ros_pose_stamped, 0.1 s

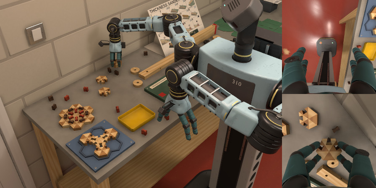R 56 -728 83, 2 -3 -100, -71 -70 1, 42, tips 19 -29 131, 19 29 131, -19 28 131, -19 -28 131. L 345 -51 245, 0 0 -100, 0 -100 0, 112, tips 19 66 131, 19 -66 131, -19 -66 131, -19 66 131. Base. Camera 974 441 1001, -54 -58 -61, -71 70 -3
right_pose: {position: {x: 0.0556, y: -0.7282, z: 0.0830}, orientation: {x: 0.922, y: -0.388, z: 0.014, w: 0.010}}
right_gripper: {position: 0.0416}
right_thumb: {thumb_x: 0.0190, thumb_y: -0.0288, thumb_z: 0.1308}
right_index: {index_x: 0.0186, index_y: 0.0290, index_z: 0.1307}
right_middle: {middle_x: -0.0186, middle_y: 0.0278, middle_z: 0.1306}
right_ring: {ring_x: -0.0186, ring_y: -0.0278, ring_z: 0.1307}
left_pose: {position: {x: 0.3447, y: -0.0509, z: 0.2449}, orientation: {x: -1.000, y: 0.000, z: 0.001, w: 0.001}}
left_gripper: {position: 0.1117}
left_thumb: {thumb_x: 0.0186, thumb_y: 0.0661, thumb_z: 0.1310}
left_index: {index_x: 0.0186, index_y: -0.0661, index_z: 0.1310}
left_middle: {middle_x: -0.0186, middle_y: -0.0661, middle_z: 0.1310}
left_ring: {ring_x: -0.0186, ring_y: 0.0662, ring_z: 0.1310}
base: {forward: 0.0000, left: 0.0000, turn_left: 0.000}

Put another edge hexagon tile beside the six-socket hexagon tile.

right_pose: {position: {x: 0.1170, y: -0.6980, z: 0.0841}, orientation: {x: 0.916, y: -0.400, z: 0.026, w: 0.011}}
right_gripper: {position: 0.0269}
right_thumb: {thumb_x: 0.0189, thumb_y: -0.0236, thumb_z: 0.1300}
right_index: {index_x: 0.0186, index_y: 0.0201, index_z: 0.1290}
right_middle: {middle_x: -0.0186, middle_y: 0.0206, middle_z: 0.1291}
right_ring: {ring_x: -0.0186, ring_y: -0.0205, ring_z: 0.1289}
left_pose: {position: {x: 0.3446, y: -0.0508, z: 0.2449}, orientation: {x: -1.000, y: 0.000, z: 0.000, w: 0.001}}
